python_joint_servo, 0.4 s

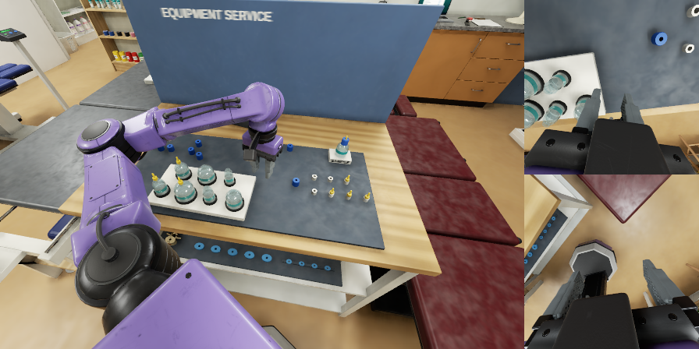R joints 136 73 66 120 -24 -127 96, 401 -300 212, 0 0 -100, -8 -100 0, 94. L joints 93 77 98 118 -41 -124 96, 428 326 131, -1 0 -100, 20 -98 0, 34. Torso joints 698. Base. Head 41 48. Camera 110 52 573, 51 44 -74, 65 -76 0
right.servo_j([2.374, 1.277, 1.154, 2.094, -0.417, -2.215, 1.668])
right.gripper.move(0.094)
left.servo_j([1.621, 1.344, 1.711, 2.060, -0.715, -2.163, 1.678])
left.gripper.move(0.034)
torso.move(0.698)
base.move(0.000, 0.000, 0.000)
head.move(0.712, 0.833)

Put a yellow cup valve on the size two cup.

right.servo_j([2.381, 1.274, 1.154, 2.088, -0.404, -2.225, 1.672])
left.servo_j([1.583, 0.976, 1.700, 1.813, -0.817, -2.104, 1.740])
torso.move(0.695)
